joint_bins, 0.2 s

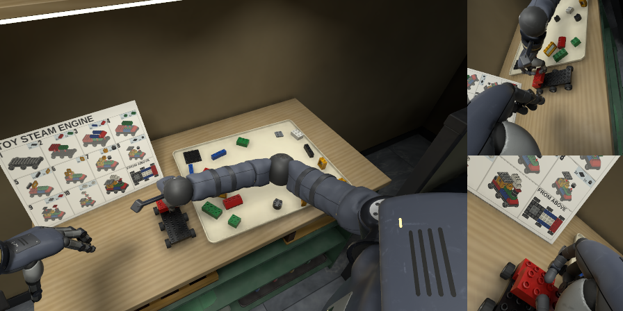R joints 66 30 -65 94 27 -101 83, 629 -188 77, 6 -5 -100, 81 -58 7, 8, tips 18 31 107, 18 62 108, 6 45 64, -10 43 57, -22 41 52. L joints 87 23 -53 56 101 -100 -57, 614 131 254, 0 0 -100, 8 100 0, 96, tips 15 12 123, 21 -106 124, 4 -106 125, -13 -107 122, -28 -104 102. Torso joints 635. Base. Camera 216 192 818, 32 -63 -71, -89 -46 2

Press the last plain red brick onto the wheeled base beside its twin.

127 130 128 129 129 131 125 0 128 128 128 128 128 128 128 128 128 128 128 128 128 128 128 128 128 128 128 128 128 128 255 128 128 128 128 128 128 128 128 128 128 128 128 128 128 128 128 128 128 128
